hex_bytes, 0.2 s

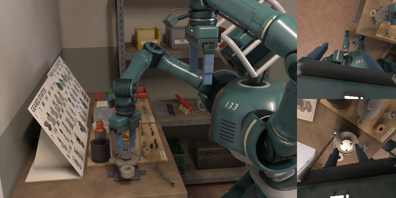R -82 517 1043, 0 100 -1, 65 1 76, 51. L 127 208 825, 0 100 0, -14 0 99, 110. Base. Camera 625, 0 32 95, 100 1 0

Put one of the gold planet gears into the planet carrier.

81781F6608037FF864898800800800800800800000800800800
